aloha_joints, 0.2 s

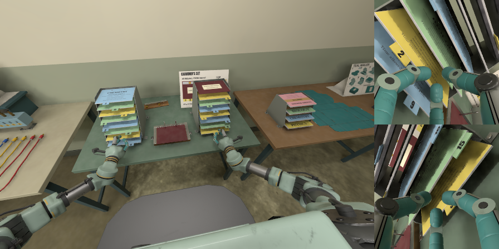R joints 20 44 -57 88 -45 -45 -56, 588 -309 71, 98 0 -21, -21 0 -98, 18, tips 0 -17 147, 15 8 147, -15 8 147. L joints 28 47 -65 92 -35 -50 -57, 606 311 106, 98 0 -21, 21 0 98, 17, tips 0 17 147, 15 -8 147, -14 -8 147. Torso joints 484. Base. Head -9 47. Camera 104 -13 719, 67 -11 -73, -16 -99 0
[0.487, 0.829, -1.141, 1.606, -0.605, -0.873, -0.993, 0.12, 0.000, 0.017, 0.147, 0.015, -0.008, 0.147, -0.014, -0.008, 0.147, 0.342, 0.762, -0.998, 1.537, -0.777, -0.788, -0.982, 0.12, 0.000, -0.017, 0.147, 0.015, 0.008, 0.147, -0.015, 0.008, 0.147, 0.484, 0.000, 0.000, 0.000, -0.161, 0.820]

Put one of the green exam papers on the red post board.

[0.487, 0.828, -1.141, 1.605, -0.606, -0.873, -0.993, 0.12, 0.000, 0.017, 0.147, 0.014, -0.009, 0.147, -0.014, -0.008, 0.147, 0.391, 0.722, -1.006, 1.457, -0.792, -0.745, -0.981, 0.13, 0.000, -0.017, 0.146, 0.015, 0.009, 0.147, -0.015, 0.009, 0.147, 0.484, 0.000, 0.000, 0.000, -0.161, 0.820]
